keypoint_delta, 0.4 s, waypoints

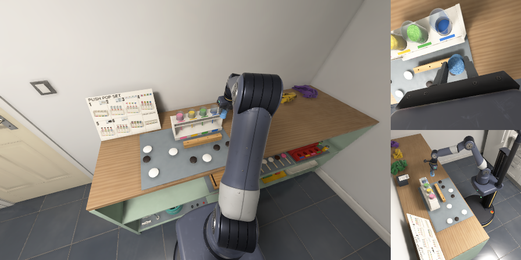R 172 508 653, -7 96 25, 95 0 30, 39. Base. Head -17 46. Camera 744, 0 72 70, 100 0 0

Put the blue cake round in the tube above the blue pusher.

R466466574503500503495500500 B500500500
